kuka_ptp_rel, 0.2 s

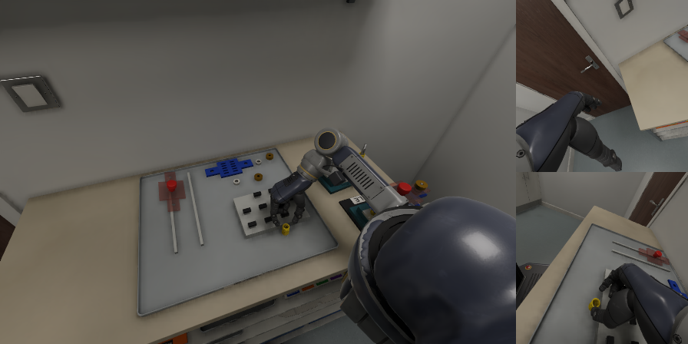R joints 84 54 -74 90 94 -98 -55, 362 -321 63, -25 12 -96, 43 90 0, 19, tips 15 23 124, 15 71 126, 6 44 74, -10 40 66, -21 39 59. L joints 94 88 -44 98 92 -99 4, 368 451 346, 0 0 -100, -100 0 0, 96, tips 15 12 123, 21 -106 124, 4 -106 125, -13 -107 122, -28 -104 102. Torso joints 602. Base. Head -34 44. Camera 100 -46 607, 59 -41 -70, -57 -83 0

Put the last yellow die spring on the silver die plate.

R: PTP_REL {A1 0.39, A2 -1.26, A3 -0.93, A4 -0.78, A5 -1.33, A6 0.64, A7 -1.46}
R: GRIP(19.7)
